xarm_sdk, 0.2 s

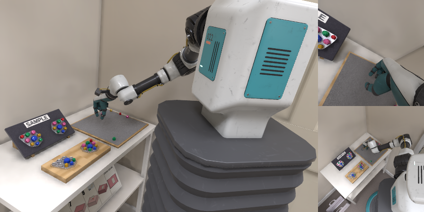R 287 -595 66, 1 1 -100, 61 -80 0, 11, tips 15 29 124, 16 65 126, 6 43 75, -10 40 67, -21 39 60. Base. Camera 316 467 591, -27 -88 -38, -96 23 15
arm.set_servo_cartesian([286.9, -594.8, 65.8, -180.0, -0.6, 37.2])
arm.set_gripper_position(96)
arm.move_thumb(15.2, 28.6, 124.4)
arm.move_index(15.7, 65.4, 125.8)
arm.move_middle(6.5, 43.5, 74.7)
arm.move_ring(-9.9, 40.1, 66.6)
arm.move_little(-21.5, 39.2, 60.1)
base.move(0.0, 0.0, 0.0)

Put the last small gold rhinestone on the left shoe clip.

arm.set_servo_cartesian([261.8, -658.1, 65.6, -180.1, -0.2, 16.2])
arm.set_gripper_position(92)
arm.move_thumb(15.3, 28.6, 124.4)
arm.move_index(15.6, 65.4, 125.8)
arm.move_middle(6.2, 43.7, 74.4)
arm.move_ring(-10.0, 40.1, 66.1)
arm.move_little(-21.1, 39.3, 60.4)
